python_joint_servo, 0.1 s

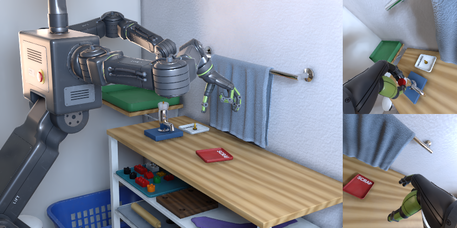R joints 103 85 -96 130 -119 79 -111, 412 -363 225, 0 1 -100, 93 -36 -1, 92, tips 15 -7 124, 24 101 125, 6 101 125, -10 40 66, -21 39 60. L joints 102 4 -106 90 78 -103 138, 483 22 186, 0 1 -100, -57 -82 0, 16, tips 16 -32 124, 24 -62 126, 6 -63 125, -10 -43 56, -22 -41 51. Torso joints 383. Base. Camera -691 -1605 681, 57 78 -28, 81 -59 0
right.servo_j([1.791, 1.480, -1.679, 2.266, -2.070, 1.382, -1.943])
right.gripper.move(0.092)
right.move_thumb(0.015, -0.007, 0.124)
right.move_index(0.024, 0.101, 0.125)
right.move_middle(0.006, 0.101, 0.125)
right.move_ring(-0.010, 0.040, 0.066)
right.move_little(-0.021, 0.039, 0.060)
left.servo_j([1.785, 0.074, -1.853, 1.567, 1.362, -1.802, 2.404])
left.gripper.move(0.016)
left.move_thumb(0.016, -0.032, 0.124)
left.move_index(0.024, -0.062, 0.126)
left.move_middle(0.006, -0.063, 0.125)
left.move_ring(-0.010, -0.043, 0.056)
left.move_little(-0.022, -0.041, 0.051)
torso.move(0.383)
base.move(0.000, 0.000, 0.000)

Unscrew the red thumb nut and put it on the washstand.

right.servo_j([1.792, 1.479, -1.678, 2.266, -2.069, 1.383, -1.943])
right.move_middle(0.006, 0.100, 0.125)
left.servo_j([1.772, 0.014, -1.868, 1.598, 1.247, -1.670, 2.225])
left.gripper.move(0.001)
left.move_thumb(0.016, -0.045, 0.120)
left.move_index(0.023, -0.055, 0.123)
left.move_middle(0.006, -0.056, 0.122)
left.move_ring(-0.011, -0.043, 0.056)
left.move_little(-0.021, -0.041, 0.052)
